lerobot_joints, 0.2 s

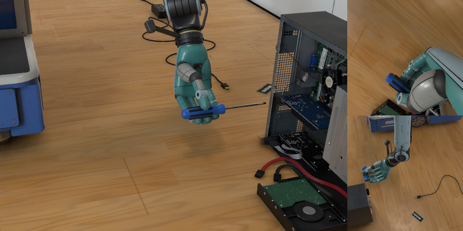R joints -91 106 -4 62 -70 41 -30, 435 598 94, 97 4 -25, -25 -8 -97, 18, tips 18 39 148, 25 75 149, 4 74 149, -15 71 144, -33 71 130. Camera 1283 236 573, -83 29 -47, 32 95 3
{"j1.pos": -90.6, "j2.pos": 106.5, "j3.pos": -3.6, "j4.pos": 62.0, "j5.pos": -70.1, "j6.pos": 41.4, "j7.pos": -29.5, "grip.pos": 16, "thumb_x.pos": 18.4, "thumb_y.pos": 38.6, "thumb_z.pos": 147.8, "index_x.pos": 25.4, "index_y.pos": 75.2, "index_z.pos": 149.1, "middle_x.pos": 4.4, "middle_y.pos": 74.1, "middle_z.pos": 149.3, "ring_x.pos": -14.7, "ring_y.pos": 71.0, "ring_z.pos": 144.3, "little_x.pos": -32.6, "little_y.pos": 71.2, "little_z.pos": 129.9}

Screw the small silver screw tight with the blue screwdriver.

{"j1.pos": -90.5, "j2.pos": 107.2, "j3.pos": -4.1, "j4.pos": 60.5, "j5.pos": -69.0, "j6.pos": 41.8, "j7.pos": -31.2, "grip.pos": 3, "thumb_x.pos": 18.4, "thumb_y.pos": 55.6, "thumb_z.pos": 142.8, "index_x.pos": 25.3, "index_y.pos": 66.1, "index_z.pos": 147.0, "middle_x.pos": 5.2, "middle_y.pos": 68.9, "middle_z.pos": 147.2, "ring_x.pos": -14.7, "ring_y.pos": 69.9, "ring_z.pos": 144.2, "little_x.pos": -32.5, "little_y.pos": 71.2, "little_z.pos": 129.9}
